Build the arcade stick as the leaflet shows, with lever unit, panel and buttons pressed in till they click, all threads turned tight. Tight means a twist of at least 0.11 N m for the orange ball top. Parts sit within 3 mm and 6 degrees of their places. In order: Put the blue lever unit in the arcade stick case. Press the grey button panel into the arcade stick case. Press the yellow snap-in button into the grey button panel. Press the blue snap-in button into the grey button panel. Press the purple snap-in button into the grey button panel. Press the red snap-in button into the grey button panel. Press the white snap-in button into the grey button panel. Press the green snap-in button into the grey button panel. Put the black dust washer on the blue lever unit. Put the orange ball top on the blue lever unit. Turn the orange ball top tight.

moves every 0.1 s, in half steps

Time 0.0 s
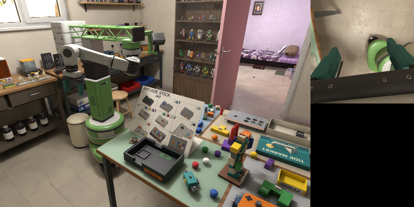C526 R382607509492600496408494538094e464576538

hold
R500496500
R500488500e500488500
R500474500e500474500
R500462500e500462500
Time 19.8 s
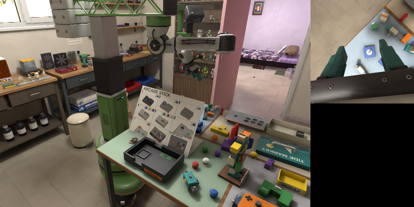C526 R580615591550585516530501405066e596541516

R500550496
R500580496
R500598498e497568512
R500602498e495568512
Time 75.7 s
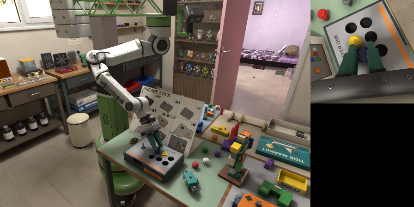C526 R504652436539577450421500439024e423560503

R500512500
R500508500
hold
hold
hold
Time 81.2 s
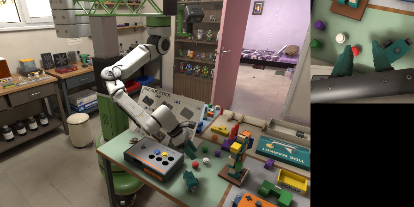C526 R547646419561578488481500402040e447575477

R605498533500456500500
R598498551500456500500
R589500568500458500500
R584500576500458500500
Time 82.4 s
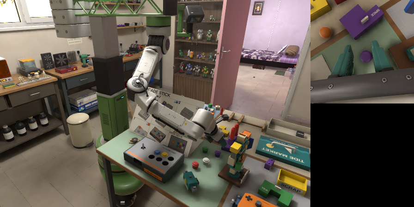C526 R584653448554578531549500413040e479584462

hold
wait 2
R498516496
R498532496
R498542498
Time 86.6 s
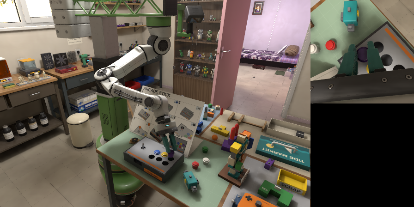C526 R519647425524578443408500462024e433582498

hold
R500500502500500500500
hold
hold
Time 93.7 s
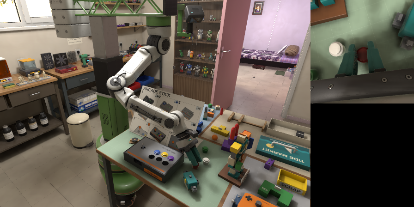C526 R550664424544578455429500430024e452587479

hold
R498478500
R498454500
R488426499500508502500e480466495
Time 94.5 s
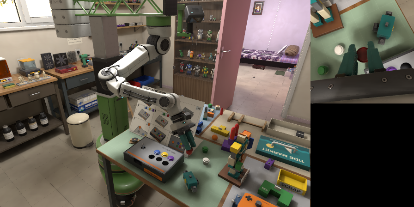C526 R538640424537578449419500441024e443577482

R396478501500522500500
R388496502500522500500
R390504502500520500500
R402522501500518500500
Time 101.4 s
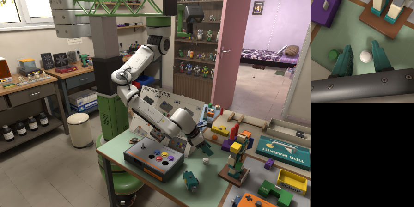C526 R565654433563577500499500400040e460577468

R498542498
R498542498
R498536500
R500524500
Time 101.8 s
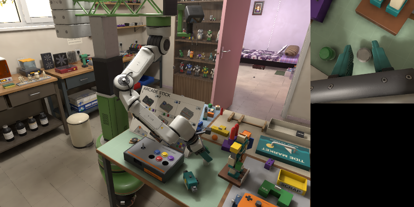C526 R565662432563577500499500400040e462583470

R500512500
hold
hold
R500498500500500500461
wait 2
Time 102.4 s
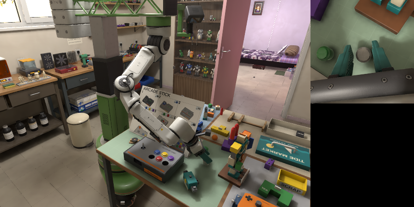C526 R565664432563577500499500400040e462584470

hold
R500500500
hold
hold
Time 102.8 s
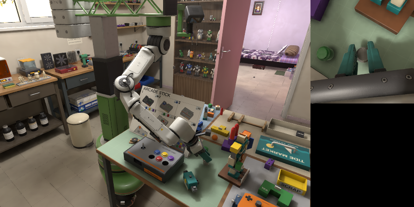C526 R565664432563577500499500400024e462584470

hold
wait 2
R500480500
R498456498500504500500
R489426489500520500500
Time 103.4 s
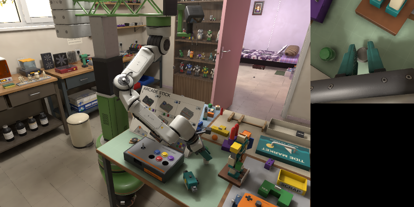C526 R565660432563577499498500400024e461581469

R478410477500538500500
R461408465500548500500
R447420454500552500500
R430446441500552500500
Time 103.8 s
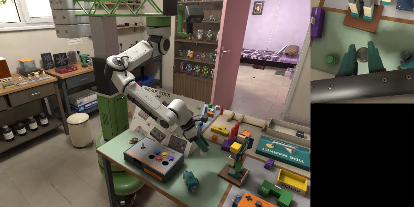C526 R557642425560577479467499406024e456555464

R415470436502552500500
R400490447502554500500
R391498466500554500500
R387504490500556500500e400584589
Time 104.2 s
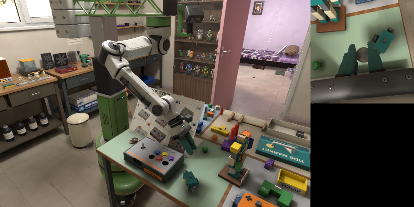C526 R538638415548577459435500424024e449544468

R388510506500556500500e401604603
R401522513500552500500
R421534514500544500500
R443538512500534500500
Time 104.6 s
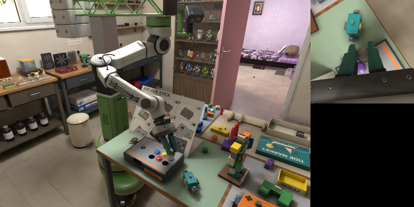C526 R517643417531577445412501452024e433563487

R462530507500524500500
R482516503
R494506502500504502500
hold
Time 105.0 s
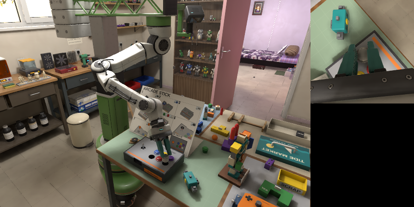C526 R512647417525577441408500461024e432570492

hold
hold
R500510500
R500522500
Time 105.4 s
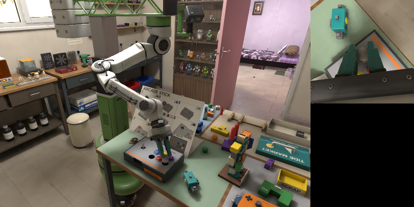C526 R512648418524577441408500462024e432570492

R502524500
R502518500
R500512500
R500512500
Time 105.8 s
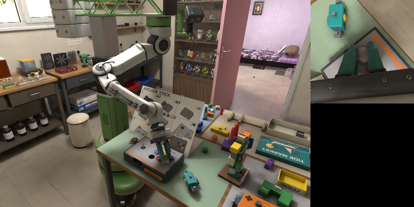C526 R512652418524577441408500461024e433573492

R500508500
hold
hold
R500506500
R500512500
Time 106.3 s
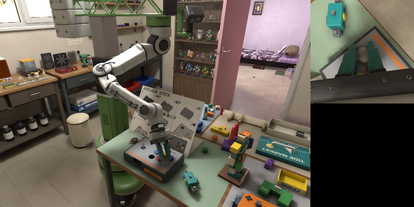C526 R512653418524577441408500462024e433574492

R500516500e504504496
R500516500
R500514500
R500514500
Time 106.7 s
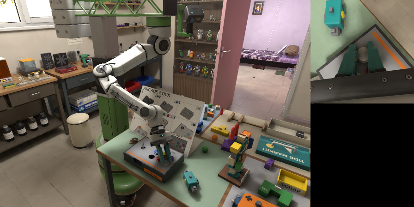C526 R512656418524577441408500461024e434575492

R500518500
R500518498502500500500
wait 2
R500512500
R502504500
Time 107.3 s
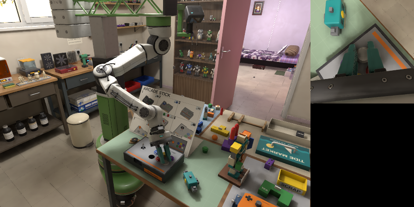C526 R512656418525577441408500461024e434576492

R502498500
R502494498
hold
hold
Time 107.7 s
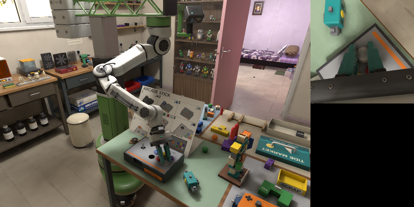C526 R512656418524578442408500462024e434575492

hold
R500496500
R500500500498500498510
R500500500500500498507
hold
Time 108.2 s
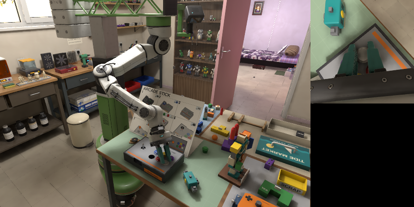C526 R512656418524578442408500462024e434575492

hold
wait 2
R500500500
hold
hold
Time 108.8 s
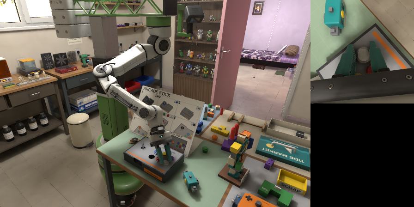C526 R512656418525578442408501462031e434575492

R500486500
R506472500500496500509
R530464498502482502500
R558464498508466505500
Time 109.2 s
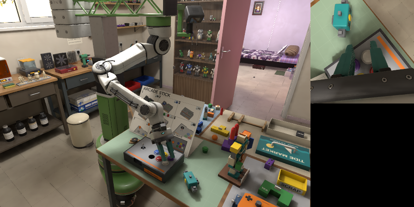C526 R516650417529579445411500454038e434571489

R582470496511452507500
R592478497513444509500
R586484500509444507500
R572486499504448504500
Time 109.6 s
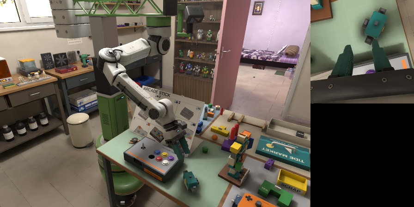C526 R534646417541584465435500424040e447552470

R560490502500450500500e532504476
R554492504498450498500e502560506
R551496510500448494500
R549496513497444492500
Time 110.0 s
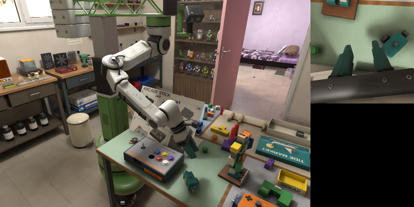C526 R545645418553583482466501406040e451559469

R549498515497440490500
R545498519497438488500
R542500523499438486500
R538500525501438484500
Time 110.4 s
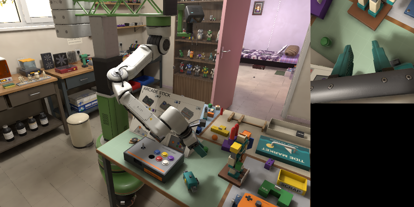C526 R555644422563578507510501400040e456574470

R534502530501438486500
R533504536503438488500
R531506542503438490500
R530510550503438492500
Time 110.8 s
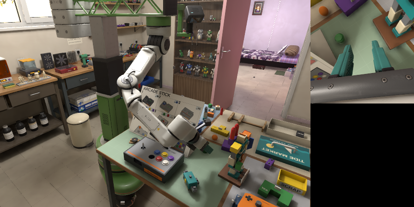C526 R561645430560572536552500415040e468581466

R526514562504436494500
R522518579502436498500
R516522589498440502500
R512522587496446502500
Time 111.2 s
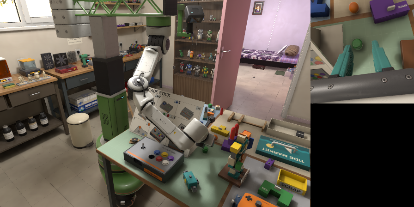C526 R565650446539571559584500445040e480582461

R511520575498452502500
R508514556498464502500
R505510538498476502500
R501504518
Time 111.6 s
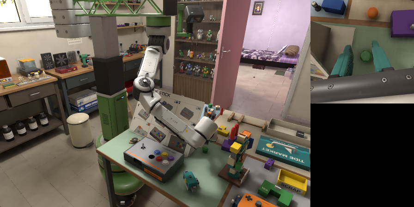C526 R567652457523572565594500466040e486582459

R501500508500496500500
hold
R500500500
hold
R500508500
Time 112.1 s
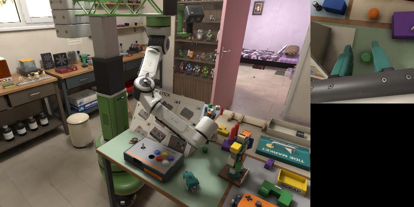C526 R567653457523572565594500467040e487582459

R502524498
R502538498
R502544498
R502540500
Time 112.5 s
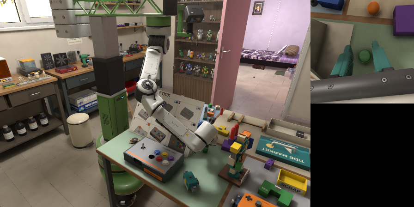C526 R567659457523572566594500467040e490586460

R500530500
R500518500
hold
hold
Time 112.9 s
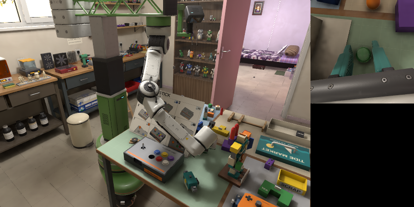C526 R568664457523572566594500467040e491588461

hold
R500500500500500500461
hold
hold
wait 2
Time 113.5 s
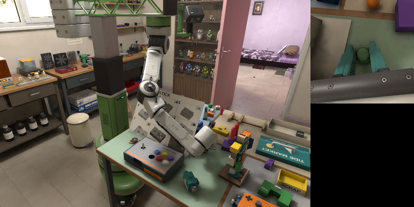C526 R568664457523572565594500467026e491588461

hold
hold
hold
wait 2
R500486500
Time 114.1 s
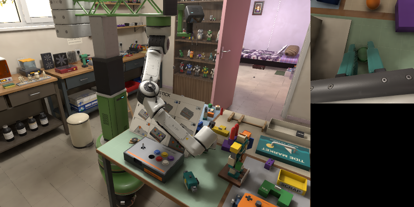C526 R568664457523572565594500467024e491588461

R498474498500504500500
R495460482500518500500
R491454463500536500500
R488456447498550500500
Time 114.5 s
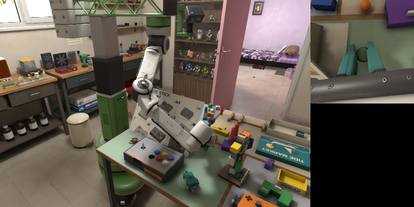C526 R566655452534572560587500451024e485585461

R483464437498560500500
R481468433498564502500
R479470431498564502500
R473470434498564500500
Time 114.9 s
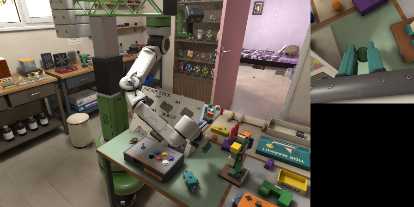C526 R562649438555574538557500418024e470583465

R465470434500564498500
R455470437500564498500
R445472438500564496500e427482539
R432472443500564494500e423484550
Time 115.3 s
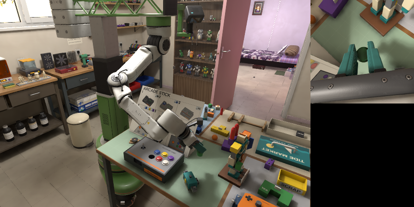C526 R552643424568573509513500401024e455581473

R420472446501564492500
R410474450499564490500
R402476453497564488500
R401482463497564490500
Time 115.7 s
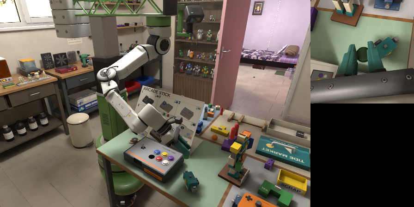C526 R533638414570567476467500406024e440579486

R406490475498560494500
R429498493498546498500
R452504505500532500500
R467508510502524500500
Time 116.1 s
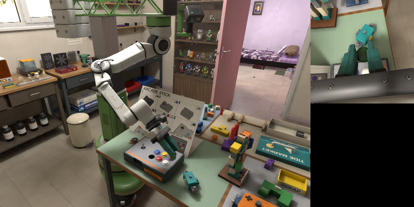C526 R520638413560566455440500420024e431570494

R467506512502522502500
R469506514502522502500e493428482
R469510518502522502500e490460501
R466514524504526502500e479528546
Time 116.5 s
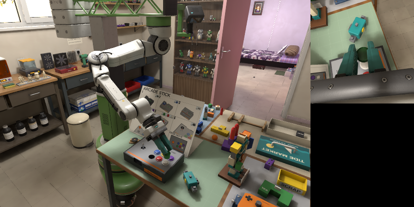C526 R513640417552567447428500431024e428559493

R460516527504530504500e475574578
R456516527504532504500e482588587
R454518529504534504500e490584587
R448522536504538504500e498584590
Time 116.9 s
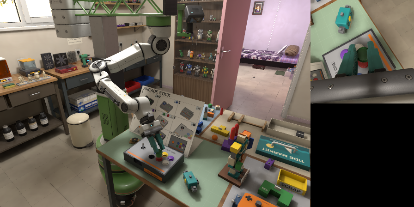C526 R504643423537570438414500449024e424575510

R449522540504540504500e504578590
R458518533504532504500
R471510522504522502500
R487506509
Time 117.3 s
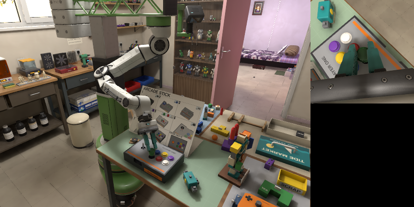C526 R496646429522572434405500468024e425587525

hold
hold
hold
R500510502
R500522502500500502500
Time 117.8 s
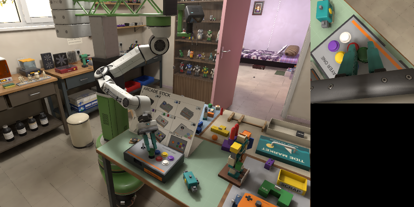C526 R496647429522572434405500468024e425587525

R500524502
R500518502
R500514502
R500514500
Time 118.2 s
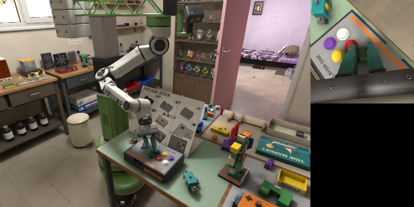C526 R496652429522572434405499468024e427590526

hold
hold
hold
R500506500
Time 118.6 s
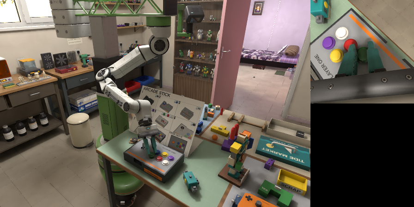C526 R496653429522572434405499468024e427590526

R500512500
R500516500
R500516500
R500514502
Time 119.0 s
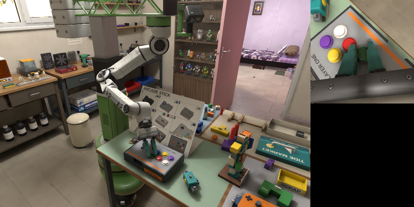C526 R496655429522572434405500468024e428592526

R500514502
R500518502
R500518500
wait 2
R500512500
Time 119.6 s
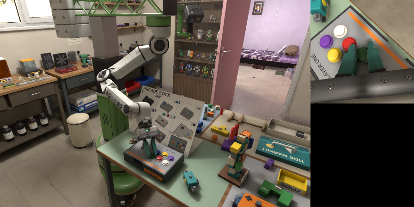C526 R496656429522571433405500468024e428592527

R500504500
R500500500
R500494500
hold
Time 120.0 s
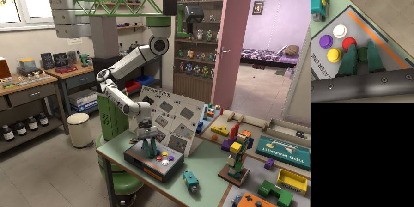C526 R496656429522572435405500468024e428592526

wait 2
R500496500
R500498500498500500510
R500500500498500500507
hold
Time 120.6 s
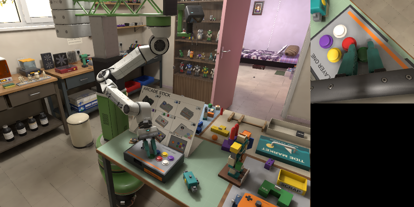C526 R496656429522572434405500468024e428592526

hold
R500500502500500500500
hold
hold
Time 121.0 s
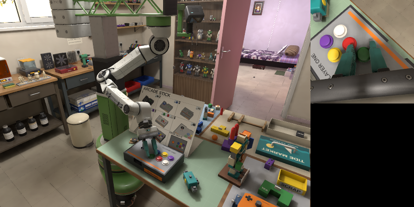C526 R496656429522572434405500468031e428592526

hold
R500482500
R498462504502496500518
R493438515504490502500
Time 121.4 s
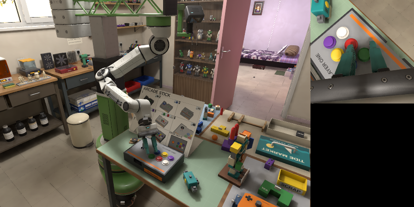C526 R496651430523573435406500466031e426590526

R488422527506484502500
R481418541506482502500e452388503
R474426556506480504500e455378517
R465450573508478503500e463380537
